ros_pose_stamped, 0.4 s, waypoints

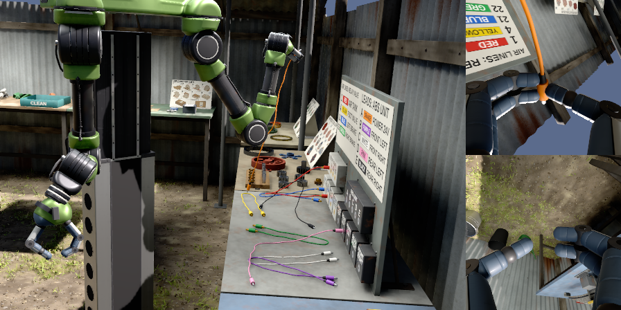R 369 -418 194, 26 -4 -97, 17 99 0, 24, tips 0 -21 130, 12 20 130, -12 20 130. L 68 724 687, -16 91 -38, -84 8 54, 5, tips 0 11 127, 12 -12 130, -12 -11 130. Base. Camera 1520 -829 766, -74 63 -24, 64 77 5
right_pose: {position: {x: 0.3694, y: -0.4181, z: 0.1941}, orientation: {x: 0.086, y: 0.988, z: -0.011, w: 0.131}}
right_gripper: {position: 0.0240}
right_thumb: {thumb_x: 0.0000, thumb_y: -0.0210, thumb_z: 0.1296}
right_index: {index_x: 0.0115, index_y: 0.0199, index_z: 0.1305}
right_middle: {middle_x: -0.0115, middle_y: 0.0204, middle_z: 0.1305}
left_pose: {position: {x: 0.0681, y: 0.7242, z: 0.6870}, orientation: {x: -0.444, y: 0.703, z: 0.515, w: 0.212}}
left_gripper: {position: 0.0052}
left_thumb: {thumb_x: 0.0000, thumb_y: 0.0107, thumb_z: 0.1271}
left_index: {index_x: 0.0115, index_y: -0.0122, index_z: 0.1297}
left_middle: {middle_x: -0.0115, middle_y: -0.0110, middle_z: 0.1303}
base: {forward: 0.0000, left: 0.0000, turn_left: 0.000}

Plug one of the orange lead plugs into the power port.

right_pose: {position: {x: 0.3694, y: -0.4180, z: 0.1941}, orientation: {x: 0.086, y: 0.988, z: -0.011, w: 0.131}}
right_gripper: {position: 0.0242}
right_thumb: {thumb_x: 0.0000, thumb_y: -0.0217, thumb_z: 0.1293}
right_index: {index_x: 0.0115, index_y: 0.0202, index_z: 0.1302}
right_middle: {middle_x: -0.0115, middle_y: 0.0203, middle_z: 0.1304}
left_pose: {position: {x: 0.0772, y: 0.7256, z: 0.7353}, orientation: {x: -0.449, y: 0.682, z: 0.525, w: 0.240}}
left_gripper: {position: 0.0000}
left_thumb: {thumb_x: 0.0000, thumb_y: -0.0034, thumb_z: 0.1200}
left_index: {index_x: 0.0115, index_y: 0.0027, index_z: 0.1202}
left_middle: {middle_x: -0.0115, middle_y: 0.0040, middle_z: 0.1194}
base: {forward: 0.0001, left: 0.0000, turn_left: 0.000}
